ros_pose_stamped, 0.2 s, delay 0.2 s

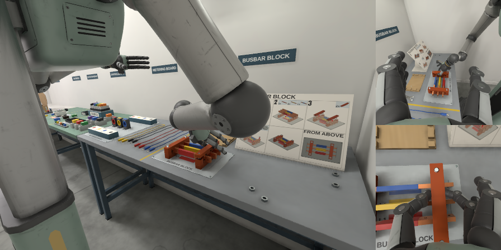R 456 -164 68, 57 -11 -82, 0 -99 13, 20, tips 0 -20 143, 23 78 145, 0 18 145, -23 79 145. L 388 193 448, 14 -98 -15, -98 -12 -14, 126, tips 0 76 145, 23 -74 147, 0 -74 147, -23 -74 147. Base. Camera -149 -531 387, 75 60 -29, 61 -79 -7
right_pose: {position: {x: 0.4557, y: -0.1637, z: 0.0682}, orientation: {x: 0.953, y: 0.018, z: 0.298, w: 0.062}}
right_gripper: {position: 0.0204}
right_thumb: {thumb_x: 0.0000, thumb_y: -0.0203, thumb_z: 0.1432}
right_index: {index_x: 0.0230, index_y: 0.0776, index_z: 0.1447}
right_middle: {middle_x: 0.0000, middle_y: 0.0178, middle_z: 0.1446}
right_ring: {ring_x: -0.0230, ring_y: 0.0788, ring_z: 0.1448}
left_pose: {position: {x: 0.3883, y: 0.1926, z: 0.4477}, orientation: {x: 0.538, y: -0.536, z: 0.520, w: 0.391}}
left_gripper: {position: 0.1261}
left_thumb: {thumb_x: 0.0000, thumb_y: 0.0758, thumb_z: 0.1449}
left_index: {index_x: 0.0230, index_y: -0.0741, index_z: 0.1465}
left_middle: {middle_x: 0.0000, middle_y: -0.0741, middle_z: 0.1465}
left_ring: {ring_x: -0.0230, ring_y: -0.0741, ring_z: 0.1465}
base: {forward: 0.0000, left: 0.0000, turn_left: 0.000}

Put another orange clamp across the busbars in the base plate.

right_pose: {position: {x: 0.4551, y: -0.1636, z: 0.0584}, orientation: {x: 0.953, y: 0.018, z: 0.298, w: 0.062}}
right_gripper: {position: 0.0059}
right_thumb: {thumb_x: 0.0000, thumb_y: 0.0189, thumb_z: 0.1186}
right_index: {index_x: 0.0230, index_y: 0.0777, index_z: 0.1447}
right_middle: {middle_x: 0.0000, middle_y: -0.0345, middle_z: 0.1036}
right_ring: {ring_x: -0.0230, ring_y: 0.0785, ring_z: 0.1450}
left_pose: {position: {x: 0.3881, y: 0.1926, z: 0.4477}, orientation: {x: 0.538, y: -0.537, z: 0.520, w: 0.391}}
base: {forward: 0.0000, left: 0.0001, turn_left: 0.000}
